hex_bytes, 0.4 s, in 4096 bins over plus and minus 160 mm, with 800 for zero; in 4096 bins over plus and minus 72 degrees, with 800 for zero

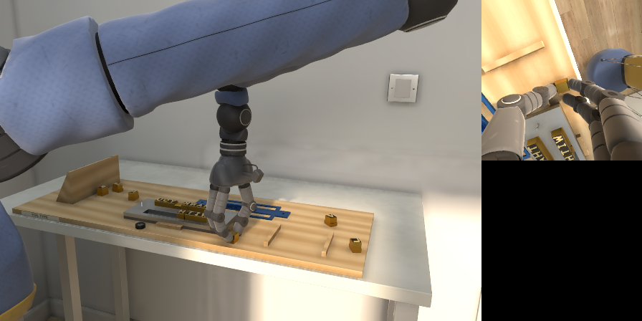R -20 405 906, -2 100 -6, -72 -6 -69, 15, tips 0 -21 177, 15 21 178, -15 12 178. Base. Camera 447, 0 26 97, 100 -1 0

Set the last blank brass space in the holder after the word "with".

800800800800800800FFF80083A7F48007CE7F58007E37F4800800800
